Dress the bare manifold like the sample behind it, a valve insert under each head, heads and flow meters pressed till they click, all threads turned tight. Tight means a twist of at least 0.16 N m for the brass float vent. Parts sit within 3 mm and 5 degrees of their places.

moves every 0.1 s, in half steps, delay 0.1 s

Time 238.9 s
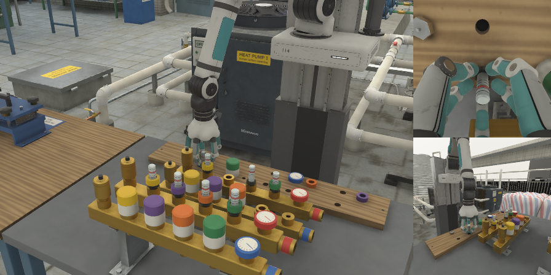C528 R501670533500600500513500401026t500479647i520493647m513517647r488517647l481493647e536516563

Rt500506500i494502500m496495500r503495500l505502500
Rt500506499i494502499m496495499r504495499l505502499
Rt500505500i494502500m496495500r504495500l505502500
Rt500505500i498501500r501499500l505502500
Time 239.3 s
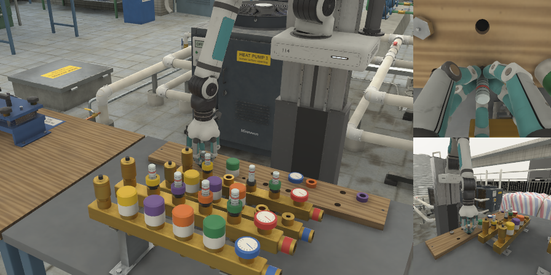C528 R501670533500600500513500401014t500485647i514495647m509512647r491512647l486496647e537516563

Rt500503498i495502497m497495497r503496497l504501497
Rt500506496i490503493m494491493r506492493l509503494
Rt500508494i486505491m491488490r509488491l513504491
R502494501i487504492r508490492l512504492
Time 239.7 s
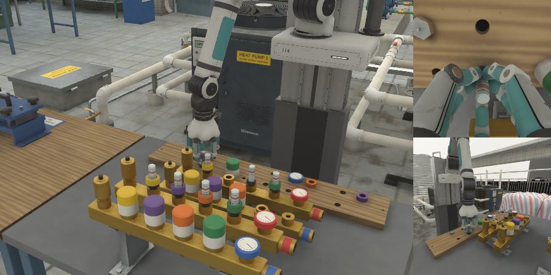C528 R501670533500600500513500401011t500486647i513495647m508511647r492511647l487496647e536516563

R502476501m492490492r508490493
R502454501l511504493
R503428495i488505493m492490493
R506410487
